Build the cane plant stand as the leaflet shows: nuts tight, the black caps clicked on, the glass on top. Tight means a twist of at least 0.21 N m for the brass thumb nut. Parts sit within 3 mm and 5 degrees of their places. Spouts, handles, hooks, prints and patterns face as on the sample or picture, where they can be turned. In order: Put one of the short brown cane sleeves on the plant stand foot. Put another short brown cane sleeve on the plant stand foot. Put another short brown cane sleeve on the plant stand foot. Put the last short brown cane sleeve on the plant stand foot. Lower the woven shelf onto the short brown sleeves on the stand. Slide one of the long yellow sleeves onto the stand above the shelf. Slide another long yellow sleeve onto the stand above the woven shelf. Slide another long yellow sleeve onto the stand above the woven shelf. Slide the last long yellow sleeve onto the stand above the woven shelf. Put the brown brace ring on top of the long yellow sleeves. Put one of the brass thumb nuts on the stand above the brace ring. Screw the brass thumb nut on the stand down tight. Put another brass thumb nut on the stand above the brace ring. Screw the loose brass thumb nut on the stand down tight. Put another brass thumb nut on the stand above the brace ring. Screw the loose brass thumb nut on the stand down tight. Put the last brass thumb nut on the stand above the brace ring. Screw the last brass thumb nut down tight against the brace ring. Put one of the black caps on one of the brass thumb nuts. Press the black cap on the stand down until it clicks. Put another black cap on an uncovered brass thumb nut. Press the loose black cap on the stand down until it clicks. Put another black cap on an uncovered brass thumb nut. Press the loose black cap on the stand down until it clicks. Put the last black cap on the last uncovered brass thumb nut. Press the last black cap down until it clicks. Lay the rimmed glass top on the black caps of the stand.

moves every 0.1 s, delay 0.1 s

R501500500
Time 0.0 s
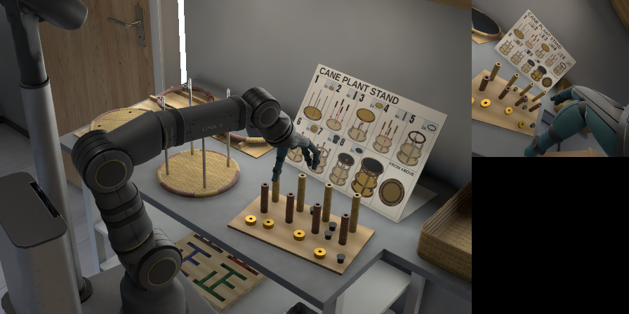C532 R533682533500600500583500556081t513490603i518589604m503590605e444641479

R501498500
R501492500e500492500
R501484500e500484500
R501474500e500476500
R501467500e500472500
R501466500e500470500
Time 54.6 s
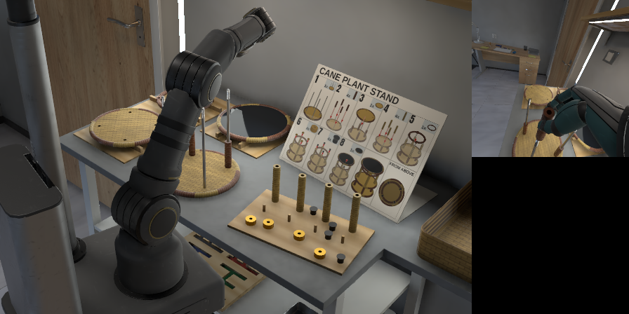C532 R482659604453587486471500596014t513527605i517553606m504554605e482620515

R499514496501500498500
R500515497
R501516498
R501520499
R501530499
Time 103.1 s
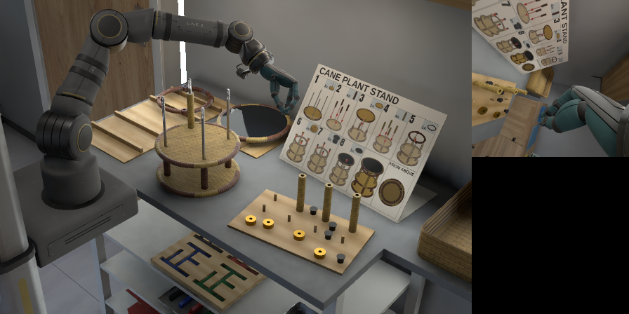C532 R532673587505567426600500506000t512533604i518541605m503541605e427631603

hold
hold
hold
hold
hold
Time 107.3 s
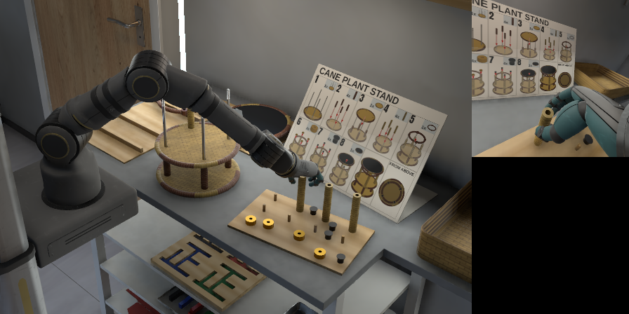C532 R544721581498587550600500504030t512518604i518560606m503560605e456635552

Ri500494500m500495500
Rt500504500i500495500m500495500
Ri500495500m500495500
Rt500504500i500494500m500495500
Rt500504500i500495500m500495500
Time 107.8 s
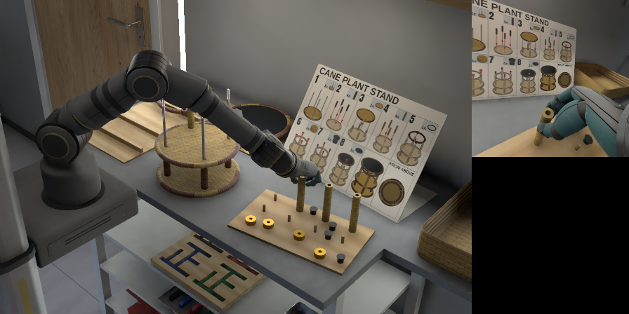C532 R544721581498587550600500504016t512523604i518552605m503553605e456635552

Rt500499500i500500499m500495500
Rt500502499i500497499m500499499
Rt501504499
R500495501
R500486501
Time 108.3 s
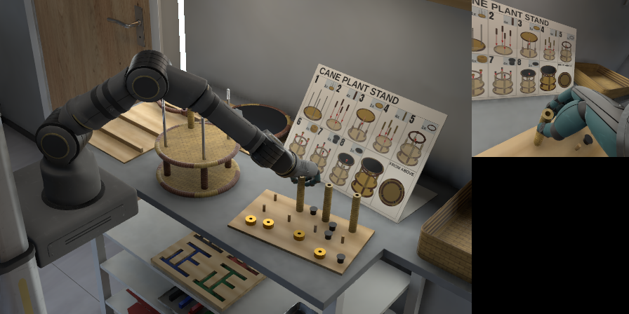C532 R544721581498587550600500504015t513523604i518550606m503551605e456635552

R500475501
R500468500500499500500
R499460501500495500500
R498451501500490500500
R495440503500482500500
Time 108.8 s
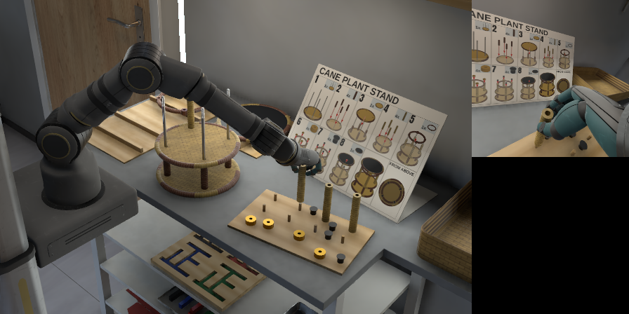C532 R544709581496586550600500507014t513523604i518550606m503551605e452631555

R489429506500476500500
R481422509500471500500
R473419513500469500500
R464422516500468500500
R455427521500468501500
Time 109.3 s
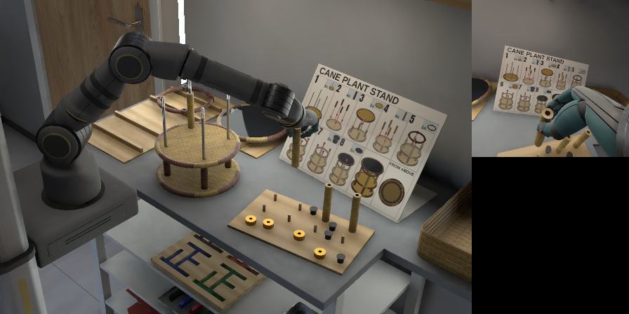C532 R537681584480587546591499541014t513523604i518550606m503551605e447625555

R447433524500467501500
R440439528500467501500
R435447531500467500500
R430454533500467500500
R426462535500467500500
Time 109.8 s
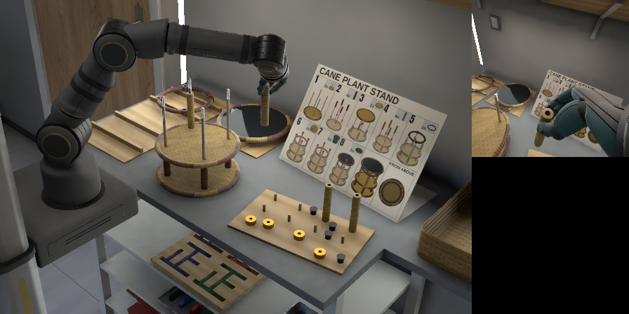C532 R515659594463587533567500574014t513523604i518550606m503551605e438619557

R423468536500467501500
R421475537501467501500
R420481538501467501500
R419487538501467501500
R418493539500466501500
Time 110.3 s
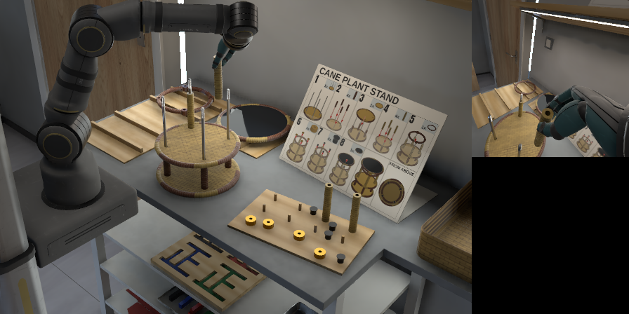C532 R485649607453587516531500595014t513523604i518550606m503551605e425613561

R421500537500468501500
R427508535500470500500
R439513529500474500500t499503499
R454514521500480501500
R470512514500486501500
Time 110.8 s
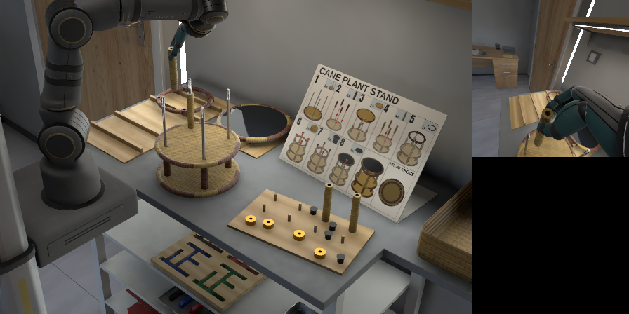C532 R459651618451587497494500600014t512523604i518550606m503551605e415611564

hold
hold
R498501501
hold
hold
hold
